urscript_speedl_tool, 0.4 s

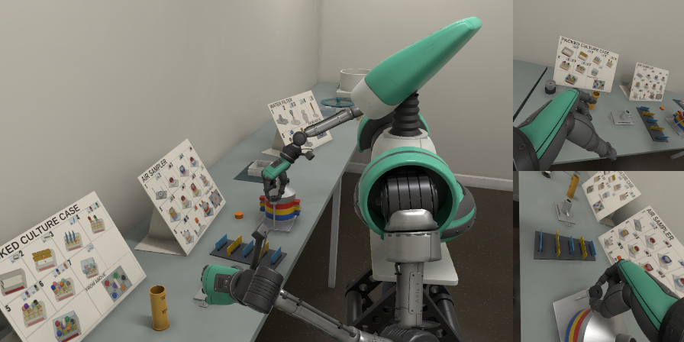R 57 698 1538, 0 100 1, -90 0 -43, 11, tips 15 29 124, 15 65 125, 6 44 64, -10 41 57, -22 41 52. L -63 586 878, 16 57 81, 98 1 -19, 68, tips 15 9 124, 15 -103 125, 6 -44 74, -10 -40 66, -21 -39 60. Base. Camera 828, 0 36 93, 100 1 0

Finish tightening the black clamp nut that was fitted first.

speedl(in_tool([0.002, -0.002, 0.002, 0.03, 0.00, 0.85]), a=5) # right
rq_move(255) # right
set_thumb([0.001, -0.004, 0.000]) # right
set_index([0.000, 0.003, 0.000]) # right
set_middle([0.000, 0.003, -0.001]) # right
set_ring([-0.002, 0.002, -0.002]) # right
set_little([0.000, 0.000, 0.000]) # right
speedl(in_tool([0.000, 0.000, 0.000, 0.00, 0.00, 0.00]), a=5) # left
rq_move(76) # left
set_thumb([0.000, 0.000, 0.000]) # left
set_index([0.000, 0.000, 0.000]) # left
set_middle([0.000, 0.000, 0.000]) # left
set_ring([0.000, 0.000, 0.000]) # left
set_little([0.000, 0.000, 0.000]) # left
set_base([0.000, 0.000, 0.000])
